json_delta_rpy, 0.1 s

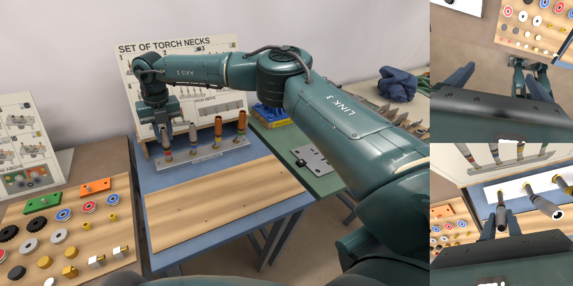R 583 -78 949, 0 0 -100, -2 -100 0, 24. L 314 364 1067, 0 0 -100, 0 -100 0, 110. Base. Head -24 41. Camera 106 -34 1316, 69 -31 -65, -41 -91 0

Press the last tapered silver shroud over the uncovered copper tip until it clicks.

{"right": {"position": {"x": 0.2, "y": 0.4, "z": -3.1}, "grip": 0.14}}
